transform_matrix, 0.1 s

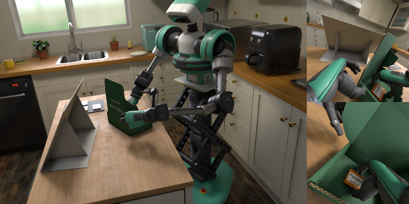R 491 21 877, 1 2 -100, 100 7 1, 45, tips 15 16 124, 24 76 125, 6 77 125, -10 43 56, -22 41 51. L 552 142 966, -22 -79 -57, -93 35 -13, 45, tips 16 -14 125, 24 -75 125, 6 -74 125, -10 -41 66, -22 -40 59. Base. Camera 1056 1147 1516, -50 -78 -39, -82 56 -8
right matrix: -0.071 0.997 0.008 0.491 0.997 0.071 0.016 0.021 0.015 0.009 -1.000 0.877; gripper: 0.045; thumb: 0.015 0.016 0.124; index: 0.024 0.076 0.125; middle: 0.006 0.077 0.125; ring: -0.010 0.043 0.056; little: -0.022 0.041 0.051
left matrix: -0.299 -0.929 -0.217 0.552 -0.500 0.347 -0.793 0.142 0.812 -0.129 -0.569 0.966; gripper: 0.045; thumb: 0.016 -0.014 0.125; index: 0.024 -0.075 0.125; middle: 0.006 -0.074 0.125; ring: -0.010 -0.041 0.066; little: -0.022 -0.040 0.059
base: 0.000 0.000 0.000

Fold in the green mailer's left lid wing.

right matrix: -0.070 0.997 0.012 0.491 0.998 0.069 0.012 0.019 0.011 0.013 -1.000 0.869; gripper: 0.030; thumb: 0.016 0.029 0.123; index: 0.023 0.072 0.125; middle: 0.006 0.072 0.124; little: -0.021 0.042 0.052
left matrix: -0.298 -0.929 -0.218 0.554 -0.500 0.346 -0.793 0.142 0.813 -0.128 -0.568 0.966; gripper: 0.042; thumb: 0.015 -0.018 0.125; little: -0.022 -0.039 0.059
base: 0.000 0.000 -0.001
